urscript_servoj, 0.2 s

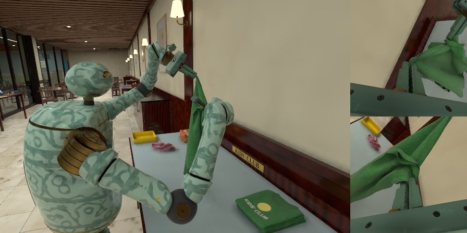R joints 60 21 -11 106 113 -94 -56, 531 -91 474, 32 92 -21, 45 4 89, 4. L joints 116 27 -53 98 109 -110 16, 519 65 626, 74 -41 -53, -65 -21 -73, 3. Torso joints 333. Base. Camera 167 -831 659, 27 93 -23, 96 -28 -3
servoj([1.0458, 0.3678, -0.1837, 1.8423, 1.9796, -1.6434, -0.9748]) # right
rq_move(246) # right
servoj([2.0229, 0.4702, -0.9252, 1.7134, 1.8980, -1.9115, 0.2840]) # left
rq_move(247) # left
set_torso([0.333])
set_base([0.000, 0.000, 0.0000])

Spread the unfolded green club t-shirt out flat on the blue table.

servoj([1.0458, 0.3687, -0.1837, 1.8427, 1.9802, -1.6438, -0.9741]) # right
rq_move(241) # right
servoj([2.0228, 0.4703, -0.9247, 1.7136, 1.8971, -1.9110, 0.2839]) # left
rq_move(242) # left
set_base([0.000, 0.000, 0.0001])
